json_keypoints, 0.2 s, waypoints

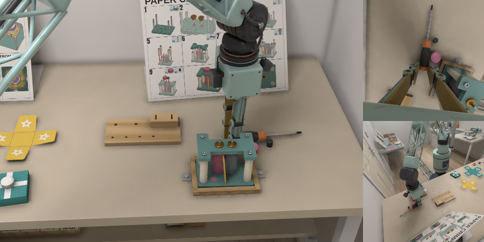R 639 -683 30, 0 0 -100, -99 -15 0, 29. Base. Camera -322 -510 869, 77 -3 -63, -5 -100 0
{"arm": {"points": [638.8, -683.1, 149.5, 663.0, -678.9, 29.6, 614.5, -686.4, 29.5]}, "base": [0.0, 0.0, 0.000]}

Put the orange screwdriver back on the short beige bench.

{"arm": {"points": [644.2, -683.6, 150.0, 666.1, -679.8, 30.0, 622.1, -686.6, 30.1]}, "base": [-0.2, 0.0, 0.000]}
